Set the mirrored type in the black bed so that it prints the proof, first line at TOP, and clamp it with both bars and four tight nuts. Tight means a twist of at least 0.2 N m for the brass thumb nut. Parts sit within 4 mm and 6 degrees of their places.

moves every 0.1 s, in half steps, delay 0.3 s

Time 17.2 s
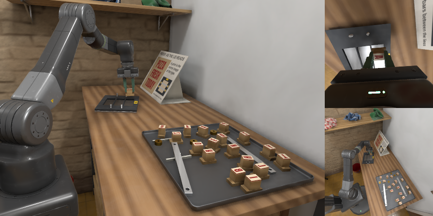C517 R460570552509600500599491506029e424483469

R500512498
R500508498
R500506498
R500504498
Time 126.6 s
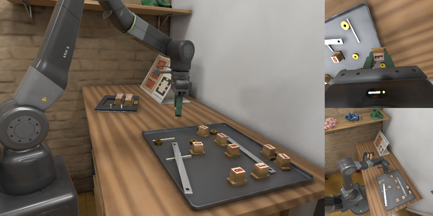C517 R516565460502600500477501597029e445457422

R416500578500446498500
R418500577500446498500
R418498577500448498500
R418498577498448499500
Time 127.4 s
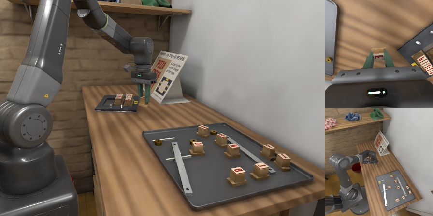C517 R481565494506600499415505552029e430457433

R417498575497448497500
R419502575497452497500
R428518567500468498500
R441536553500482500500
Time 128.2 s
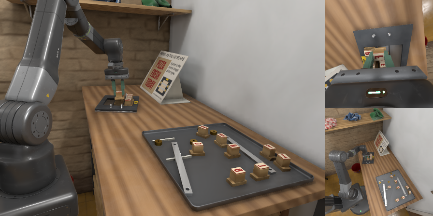C517 R448572525509600500401509494029e418465450

hold
hold
hold
hold
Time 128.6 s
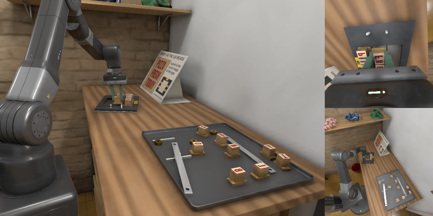C517 R448575525508600500401508494029e418466451

R501498496
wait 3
R499502496
R499504496
R499506496
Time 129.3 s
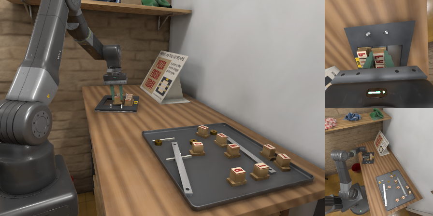C517 R449575525508600500401508494029e418466451

R500506498
R498504499
R497502497
R497502497499500504500
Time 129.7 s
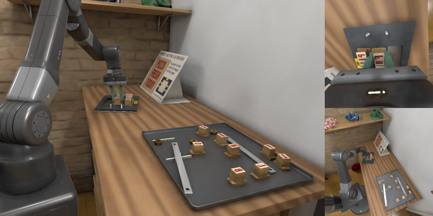C517 R448577525508600500401508494029e418467452

R500504498498500511500
R500508498499500513500
R500508498500500510500
R499504496
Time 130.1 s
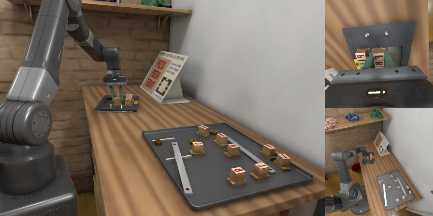C517 R448577525505600500400505494029e419467453

R499500496501500504500
hold
hold
R497500497500500500511
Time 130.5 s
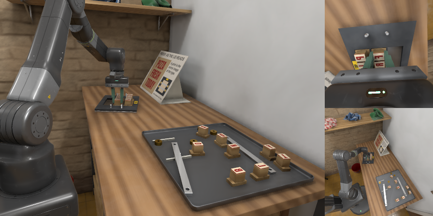C517 R449579525500600500400500494029e421468453

hold
hold
hold
hold
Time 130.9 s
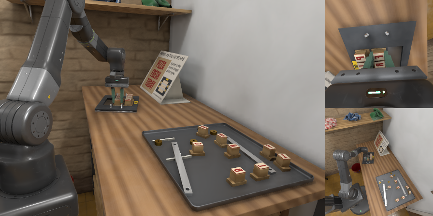C517 R449579525501600500400501494029e421468453

R501498498
R501494498
R500472498
R505448495500502500503
R529442475500508500500
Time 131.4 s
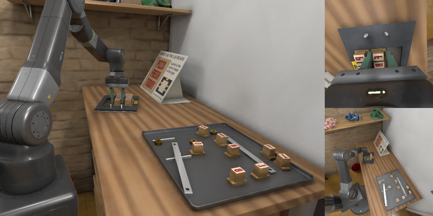C517 R448579525500600500400500494040e421468453

R558456451500520500500
R577474436500538500500
R581490435500556500500
R578498438500566500500
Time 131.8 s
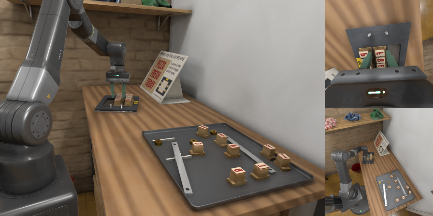C517 R453569521500600500400500498043e423463446

R574498441500568498500
R570498442498568499500
R570498442500570500500
R570500442500570500500
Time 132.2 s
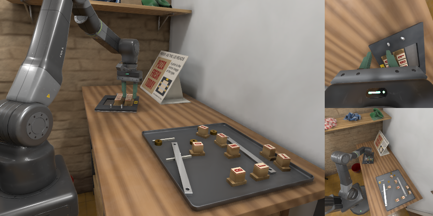C517 R470567509500600500408500539043e429461440

R570498442500568498500
R570498442500568498500
R570498442500570500500
R569498442500570500500
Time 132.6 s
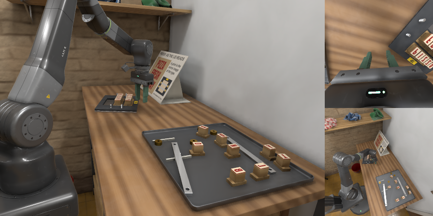C517 R485568497500600500439500580043e436460435

R569498444500570498500
R569498444500568498500
R570498442500568500500
R570498442500570500500
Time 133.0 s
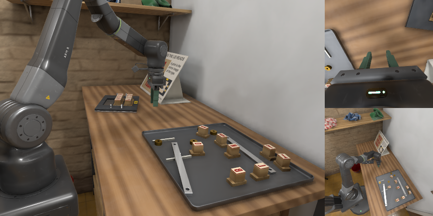C517 R502567483500600500494500600043e443460432

R568500442500570498500
R568500442500568498500
R569498444500568498500
R571498444500570498500
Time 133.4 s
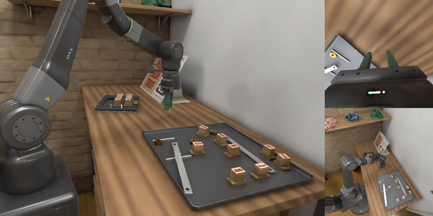C517 R516567473499600500538500592043e450462428

R569498444500570500500
R569498444500570500500
R569498444500568498500
R569500442500568498500
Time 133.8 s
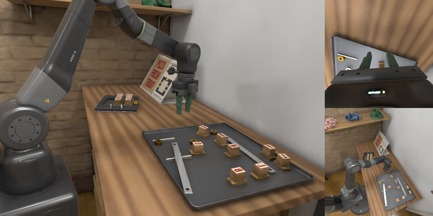C517 R533567460500600500583500556043e459465425

R569498444500570498500
R569498444500570500500
R569498444500568500500
R569498444500568498500
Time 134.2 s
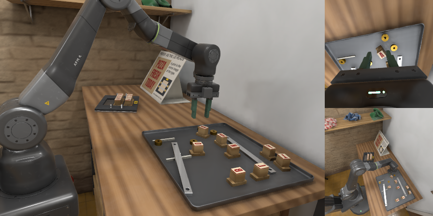C517 R546567449500600500599500515043e468469422

R569498444500570498500
R569500444500570500500
R571500444500570500500
R571498444500568498500
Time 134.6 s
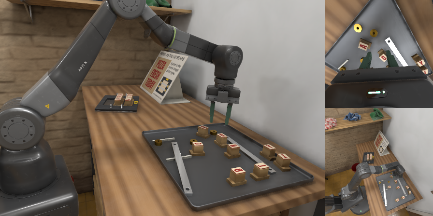C517 R561567437500600500593500464043e478475418

R572498442500566498500
R576498439500558498500
R576500439500544500500
R562498450500526500500
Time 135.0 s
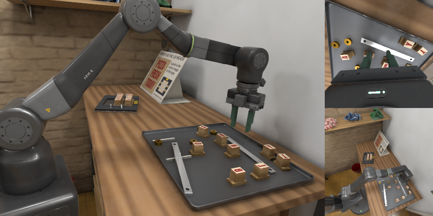C517 R577567425500600500563500422043e490485413

R543498465500510498500
R521496483
hold
R496498501500500500500
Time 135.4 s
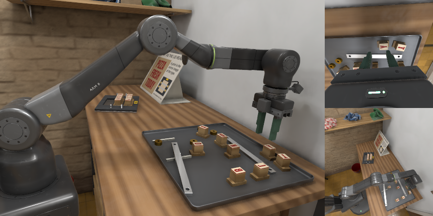C517 R593567413500600500539500408043e500498409

hold
R498502500
R497516503
R495532503
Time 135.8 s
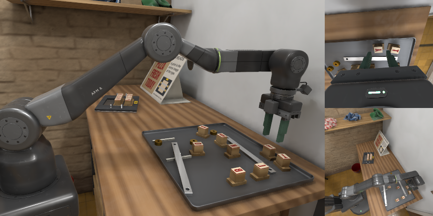C517 R593567412500600500539500408043e501499409

R495540503
R496542501
R496536501
R496526501
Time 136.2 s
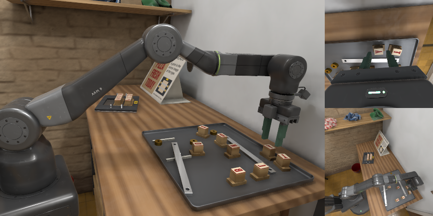C517 R593573412500600500539500408043e502500409

R498512500
hold
hold
R496496501500500500460
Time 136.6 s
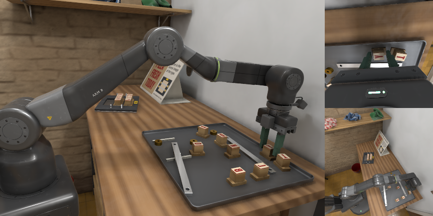C517 R593580413500600500539500408043e502501409

R496496501498500500460
R498498500500500498460
hold
R496498501500500500468
hold
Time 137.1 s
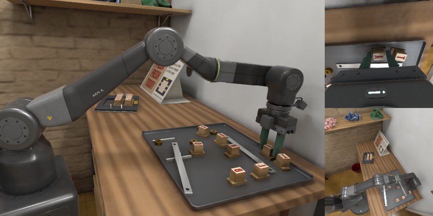C517 R593580413500600500539500408033e502501409

hold
hold
hold
hold
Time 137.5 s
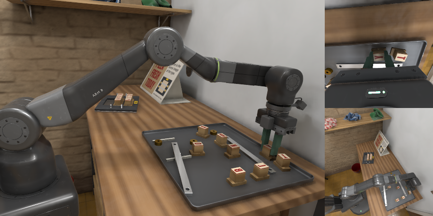C517 R593580413500600500539500408029e502501409

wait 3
R497496503
hold
hold
R496498501
hold
R498494500
R498474500
R494450501
R479434515500496500500
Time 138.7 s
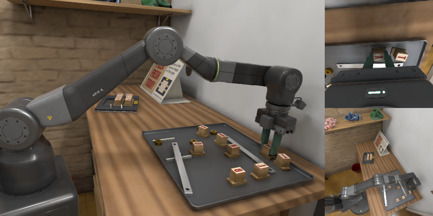C517 R593580413500600500539500408029e502501410

R462432532500492500500
R440452549500480500500
R423478564500468500500
R416494571500452500500
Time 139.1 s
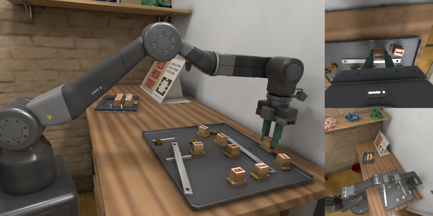C517 R590569415500600500541500409029e498494411

R418498571500440498500
R421498566500434498500
R421498564500434500500
R423498564500434500500
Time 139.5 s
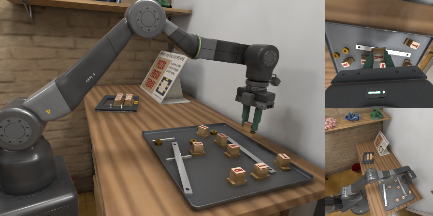C517 R575565428501600500565499424029e484480416

R423498566500432500500
R423498566500432498500
R423498564498434499500
R423498564498434500500
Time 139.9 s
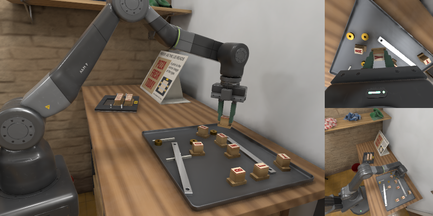C517 R557565444502600500595498470029e473472421

R423498566500432500500
R423498566500432500500
R423498564498434499500
R423498564498434499500
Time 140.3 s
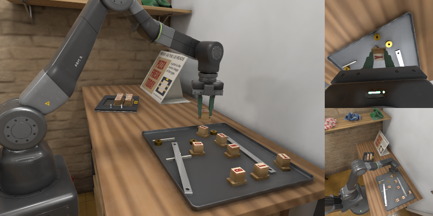C517 R542565456503600500599498513029e462466425

R423498564498434500500
R423498564498434500500
R425500563498434500500
R425500563498432499500
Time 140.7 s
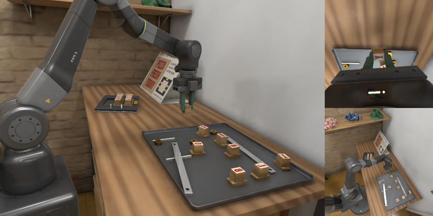C517 R526565471504600500580497559029e452463429

R425498563498432499500
R423498564498434500500
R423498564498434500500
R425498563498434499500
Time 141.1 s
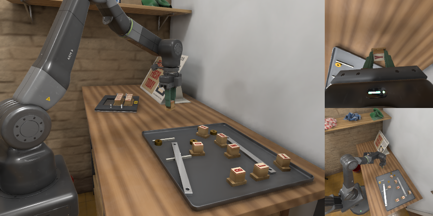C517 R510565485505600499542498591029e444462433

R424498561498434499500
R424498561498432499500
R425498563496432501500
R425498563496434501500
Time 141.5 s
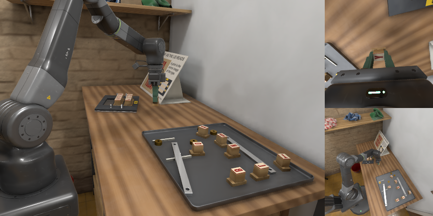C517 R494565499506600500494501600029e437461438

R425500563496434499500
R422498562498434499500
R422498562498434499500
R424498561496434499500
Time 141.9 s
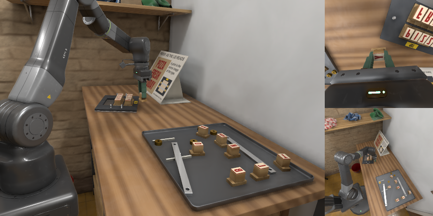C517 R478565513506600500446504584029e430463444

R426500561496432499500
R425498563496432499500
R423498564496436499500
R419498567496444499500
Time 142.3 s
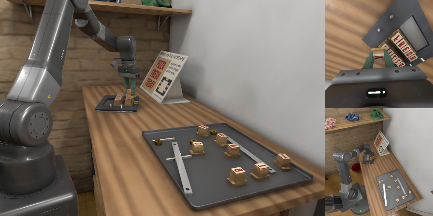C517 R459565528508600500410507542029e423467451

R417500567496454501500
R426516561498470500500
R438536552500486500500
R464546529502494500500
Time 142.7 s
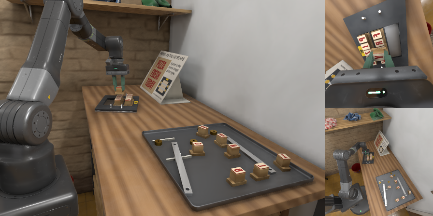C517 R442565543509600500400509501029e415473460

R486542510
R500526498
hold
hold
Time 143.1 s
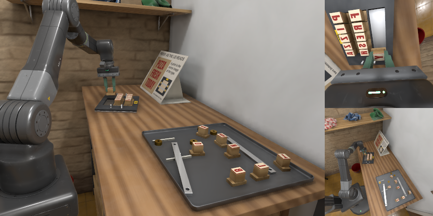C517 R434573550509600500401509494029e411479467

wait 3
R501498496
hold
R501498496
hold
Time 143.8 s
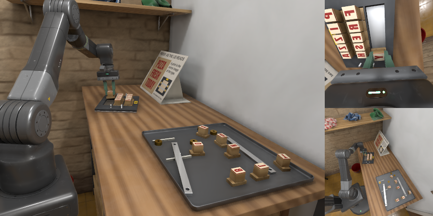C517 R434575550509600500401509494029e411479467

hold
R501498496
R501500496
R501504496
R500506498
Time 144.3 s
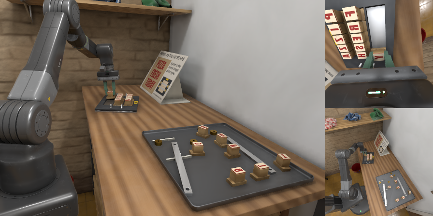C517 R434576550509600500401509494029e412479467

R497504497
R497502497500500502500
R497502497499500506500
R500506498498500511500
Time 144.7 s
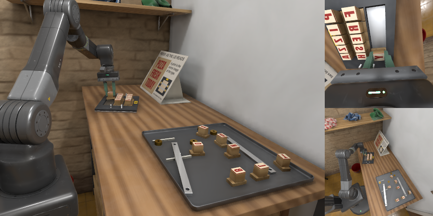C517 R434577550509600500401509494029e412479467

R500508500499500513500
R500508502500500510500
hold
R500500498500500502500
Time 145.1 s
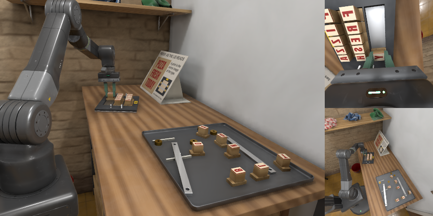C517 R434578550503600500400502494029e413480468

hold
hold
R499498496500500500511
hold
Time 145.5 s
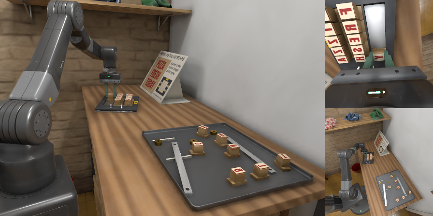C517 R434579550500600500400500494029e414481468

hold
hold
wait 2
R500484498
R500458498
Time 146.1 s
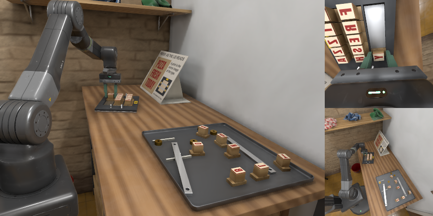C517 R434579550500600500400500494040e414481468

R515442484500506500503
R542446459500518500500
R564462440500536500500
R569482434500554500500
R567496435500564500500
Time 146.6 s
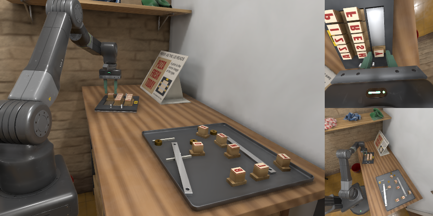C517 R438569546500600500400500500040e416476463

R564500440500570500500
R560498440500570500500
R560496442500570498500
R560498440500570498500
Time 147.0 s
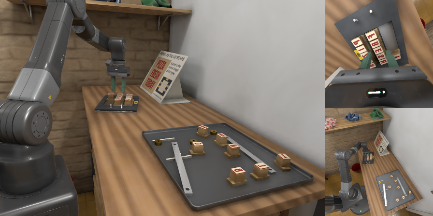C517 R451567535500600500407500537043e422469455

R560498442500570500500
R560498442500570500500
R560498442500570500500
R560498440500568500500
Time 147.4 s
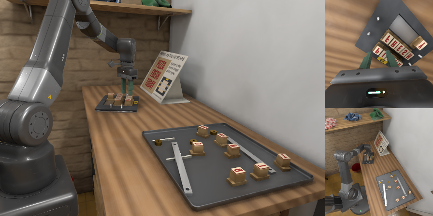C517 R464567523500600500438500579043e428466448

R560498440500568500500
R560496440500570500500
R560498442500570498500
R560498442498570499500
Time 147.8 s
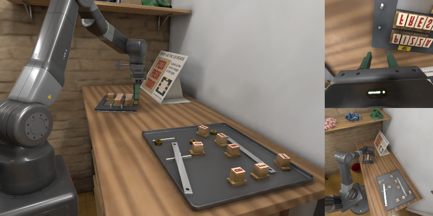C517 R477567511500600500485500599043e433463442

R560498442500570500500
R560498442500570500500
R560498440500570500500
R558498441500568498500
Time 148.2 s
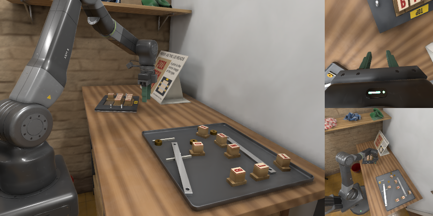C517 R490567499500600500537500593043e438462438

R558498443500568498500
R560498442500570500500
R560500442500570500500
R560498440500570498500
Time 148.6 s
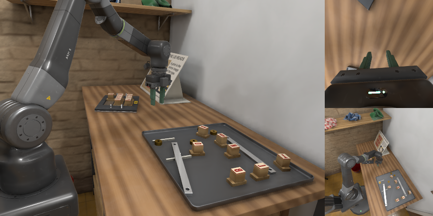C517 R503567487500600500578500562043e444461433

R558498443500570498500
R560498442500570500500
R560498442500570500500
R560498442498568500500
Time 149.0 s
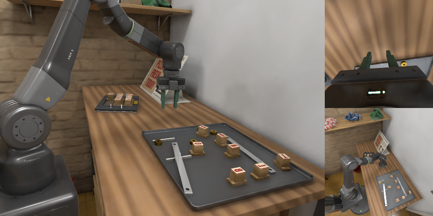C517 R518567473500600500600500508043e450462429

R558498443498568499500
R562500440500566498500
R569498434500558498500
R563500438500542500500
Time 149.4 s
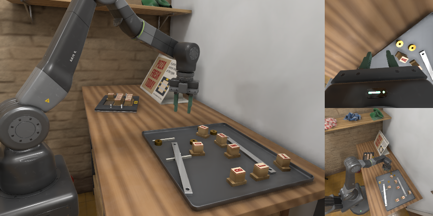C517 R531567461499600500591500458043e458464426

R550500451500522500500
R530498470500508498500
R511498487
hold
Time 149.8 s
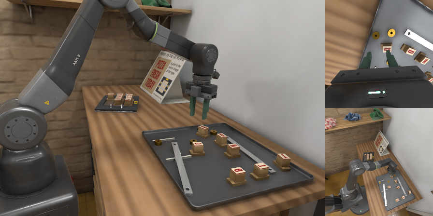C517 R544567449499600500573501431043e466467422

R498498500500500500500
R498498500
hold
hold
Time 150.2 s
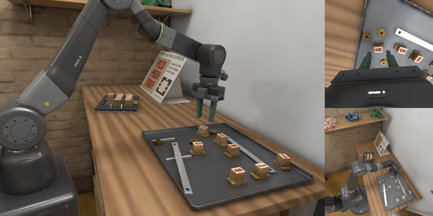C517 R546567447500600500572500431043e467468421

hold
R496498501
hold
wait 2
R498516499
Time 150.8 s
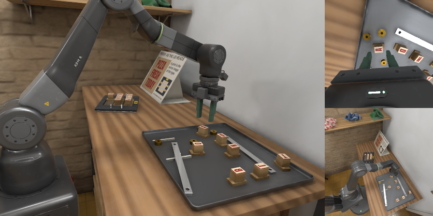C517 R546567448500600500572500431043e467468421

R498534499
R500544500
R498544500
R498536499
R498526499
